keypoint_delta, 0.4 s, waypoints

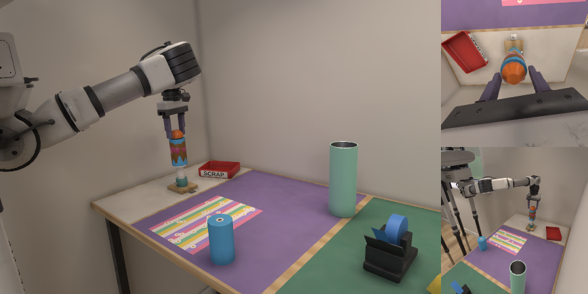R -179 214 1062, 0 100 0, -56 0 -83, 58. Base. Camera 1232, -2 25 97, 100 7 0

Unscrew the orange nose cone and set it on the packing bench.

R500500500478500467522500533
